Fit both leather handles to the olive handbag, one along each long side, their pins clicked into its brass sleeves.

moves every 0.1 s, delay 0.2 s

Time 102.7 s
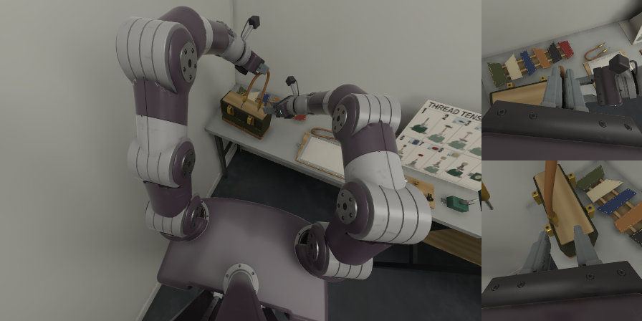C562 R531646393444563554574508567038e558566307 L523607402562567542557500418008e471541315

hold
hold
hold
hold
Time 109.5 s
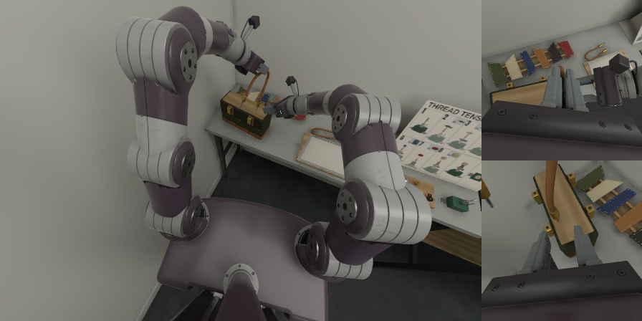C562 R531646393444563554574508567038e558566307 L523607402562567542557500418008e471541315

hold
hold
hold
hold
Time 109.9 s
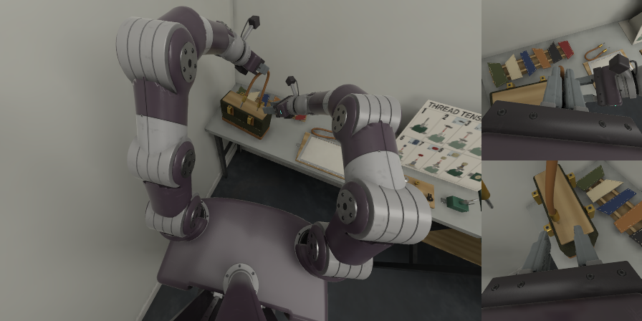C562 R531646393444563554574508567038e558566307 L523607402562567542557500418008e471541315

hold
R493499503504500501500
R485499507507500502500
R479499511507500502500
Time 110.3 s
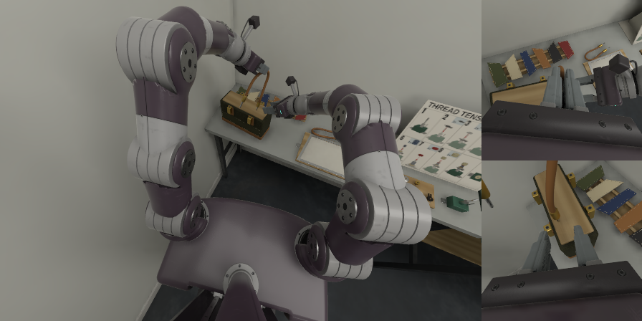C562 R530646393444562555573507567038e557566307 L522607402562567542557500418008e471541315

R478498514506500501500
R482499515
R487499512
R492498506
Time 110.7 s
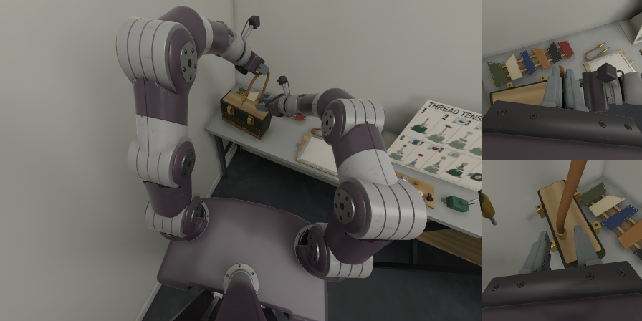C562 R521646399443557559573503568038e554571310 L523607402562567542557500418008e471541315

R497498501
hold
hold
hold
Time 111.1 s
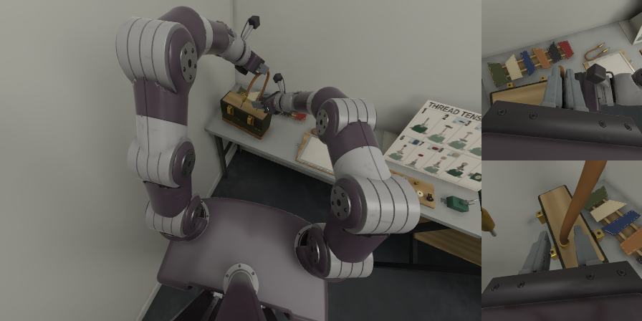C562 R519645401443556560573503568038e553571311 L523607402562567542557500418008e471541315

hold
hold
hold
hold
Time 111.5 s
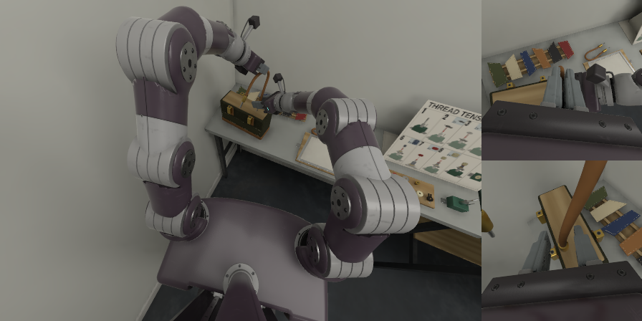C562 R519645401443556560573503568038e553571311 L523607402562567542557500418008e471541315

hold
hold
hold
hold
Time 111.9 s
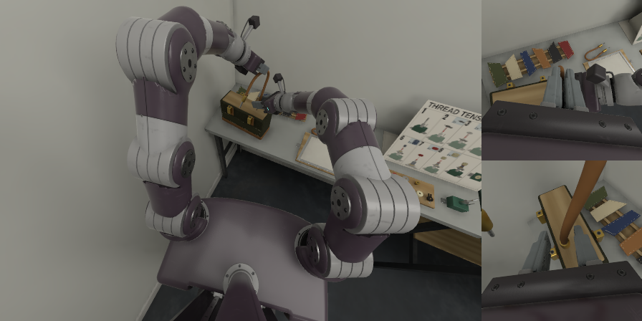C562 R519645401443556560573503568038e553571311 L523607402562567542557500418008e471541315

hold
hold
hold
hold
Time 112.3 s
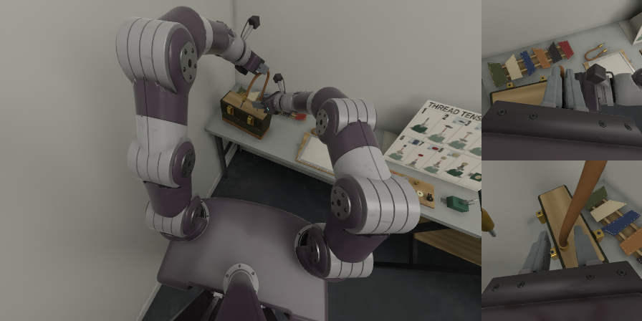C562 R519645401443556560573503568038e553571311 L523607402562567542557500418008e471541315

hold
hold
hold
hold
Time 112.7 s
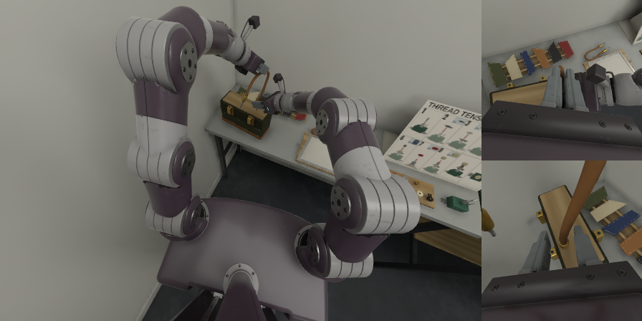C562 R519645401443556560573503568038e553571311 L523607402562567542557500418008e471541315

hold
hold
hold
hold
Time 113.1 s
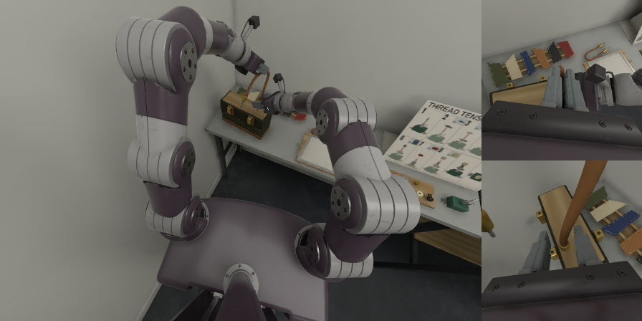C562 R519645401443556560573503568038e553571311 L523607402562567542557500418008e471541315

hold
hold
hold
hold
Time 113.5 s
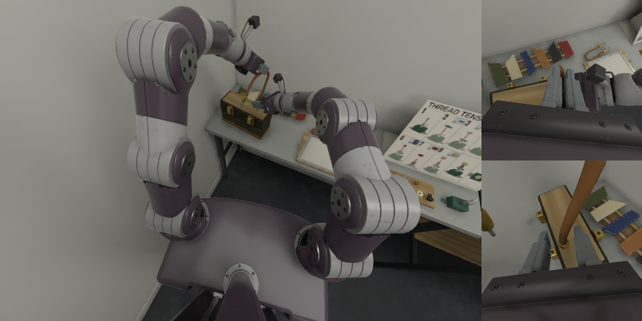C562 R519645401443556560573503568038e553571311 L523607402562567542557500418008e471541315

hold
hold
hold
hold
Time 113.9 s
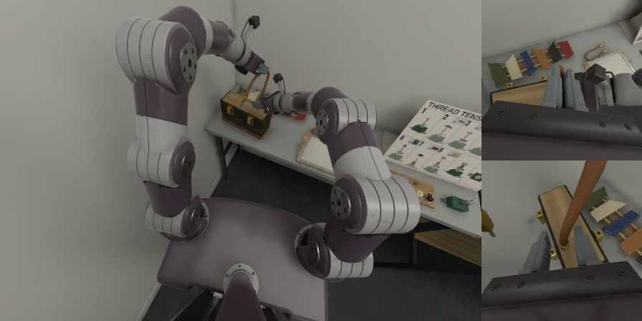C562 R519645401443556560573503568038e553571311 L523607402562567542557500418008e471541315

hold
hold
hold
hold
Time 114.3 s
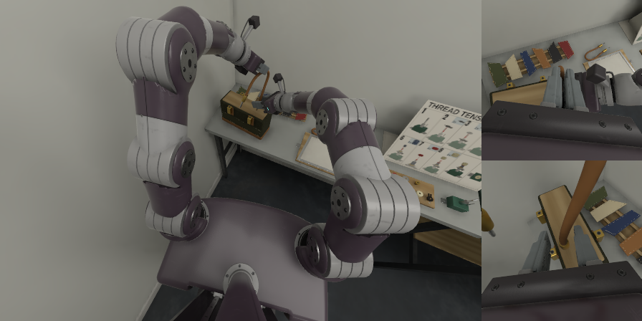C562 R519645401443556560573503568038e553571311 L523607402562567542557500418008e471541315

hold
R499498499500500500462
hold
R500499498
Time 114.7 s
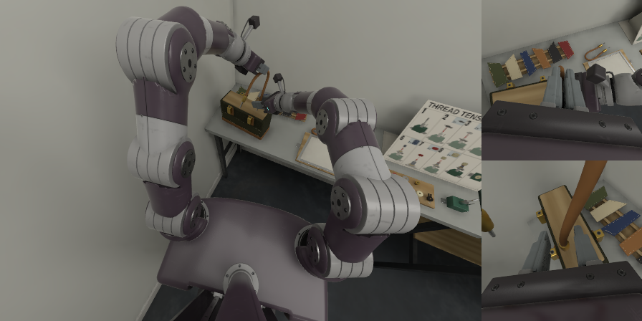C562 R519645401443556560573503568023e552571311 L523607402562567542557500418008e471541315

hold
R500497499 L499500499
R500494500 L495501500501499500500
R500489500500500499500 L490503500501498499500
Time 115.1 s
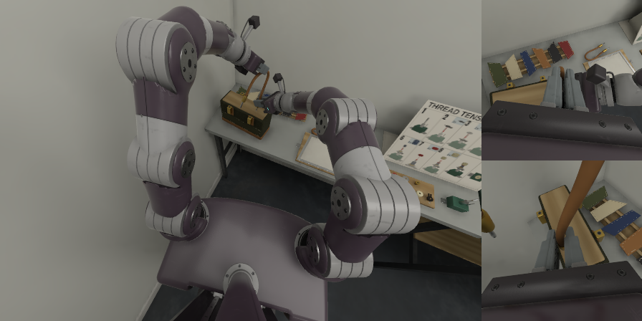C562 R519645401443556560573503568015e552571311 L522607402562567542557500418008e471541315

R501482500 L485505500501496498500
R500476500499499498500 L480507501502495498500
R500470501498499497500 L476510502503495497500
R501467502498499497500 L473512503503494497500
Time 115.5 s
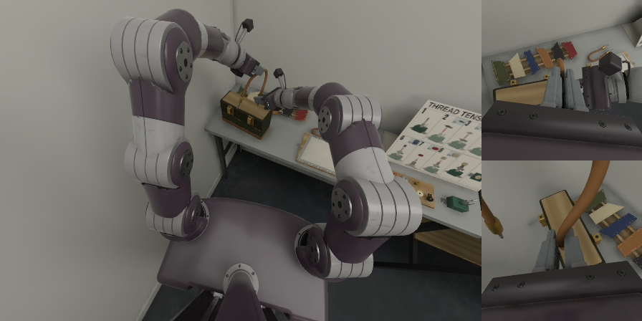C562 R519638402444558559573502568015e552567309 L516609403561564547561500421008e469541314

R501467502499498497500 L472512504503493497500
R501469501499498497500 L474510503503493497500
R500473501499499498500 L478509502502495497500
R500480501499500499500 L484506501501496498500
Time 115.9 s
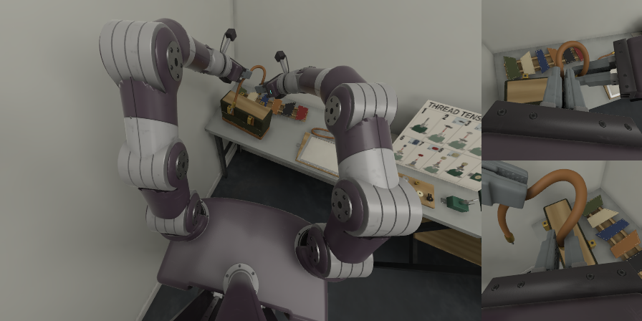C562 R520625403445562556572500570015e552559307 L504614405559558556568500427008e465542315

R500485500499500499500 L489504500501497499500
R501490500500499499500 L494502499
L498501499
L500500499
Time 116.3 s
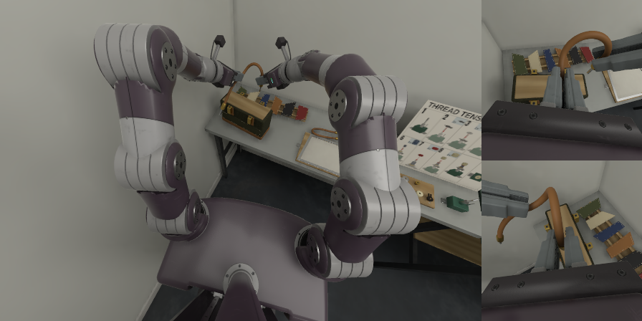C562 R520619403446564555571500570015e552556307 L499617405558556559571500430008e463542315

hold
R500499498
hold
hold
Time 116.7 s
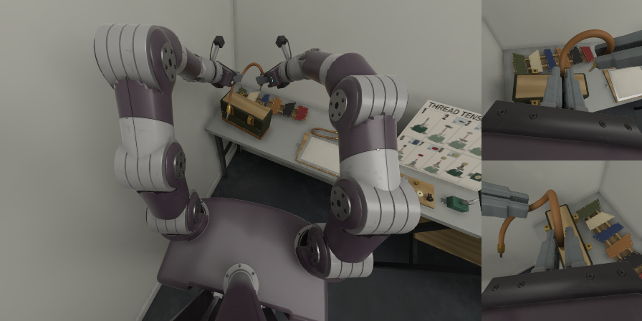C562 R520618403446564555571500570015e552556307 L499617406558556559571500430008e463543315

L501499498
R500499498
L501499498
hold
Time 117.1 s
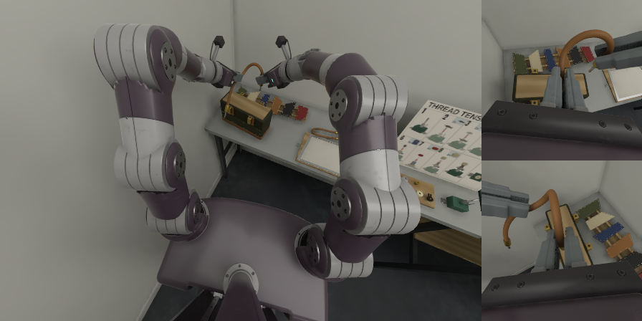C562 R520619403446564555571500570015e552556307 L499617405558556559571500430008e463543315

R500498499
hold
R500499499
hold
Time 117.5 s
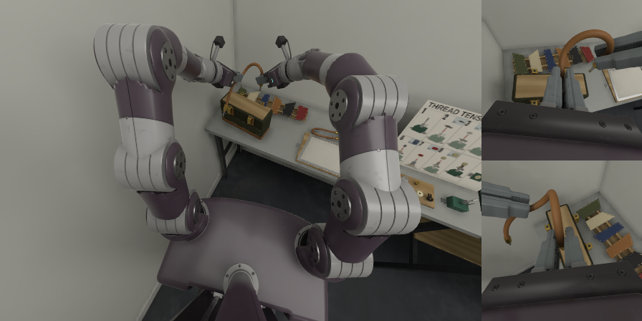C562 R520618403446564555571500570015e552556307 L499617405558556559571500430008e463543315

hold
hold
hold
hold
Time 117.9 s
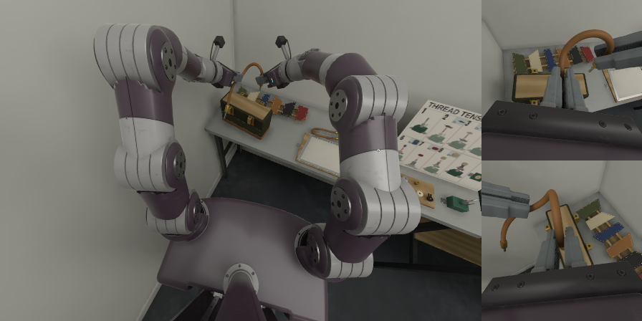C562 R520618403446564555571500570015e552556307 L499617405558556559571500430008e463543315

hold
L501509489501499499530
L501521479501497499500
L501530474501496499500e503504499
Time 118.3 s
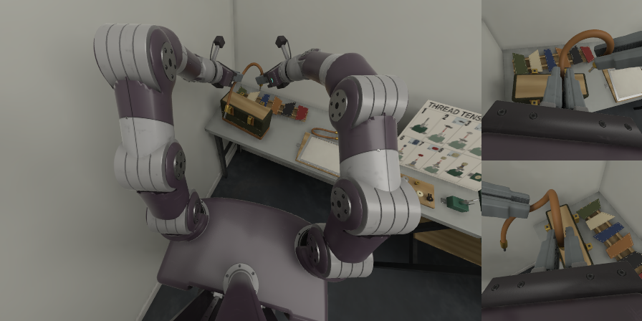C562 R520618403446564555571500570015e552556306 L499619404558556560572500430011e463543315

L501537474501495499500e504508506
L501543481501494499500
L500545487501494499500
L500538492501495500500
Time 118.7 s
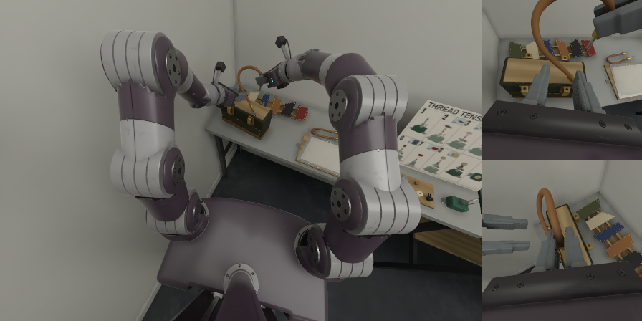C562 R520618403446564555571500570015e552556307 L499634394554554565577500436038e465546317

L500527494501496500500
L500513496
hold
hold
